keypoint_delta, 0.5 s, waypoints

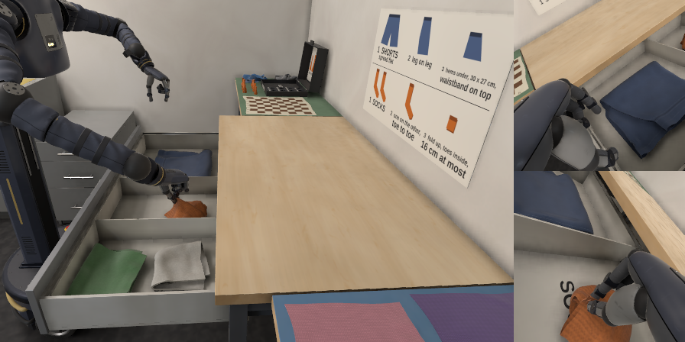R -233 563 921, 11 98 18, 52 -21 83, 0, tips 15 38 125, 17 51 126, 6 45 63, -10 42 56, -22 42 51. L -399 379 1412, 2 95 -32, -97 9 21, 34, tips 15 -13 124, 15 -80 125, 7 -44 74, -10 -41 66, -21 -39 59. Base. Camera 624, 2 45 89, 100 -4 0

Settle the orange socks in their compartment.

R501497503499500497505498504t502517494i502485494m500499500r500501500l501499501 L500500500496500501504500499t500500500i500500500m500500500r500500500l501500499 B500500500
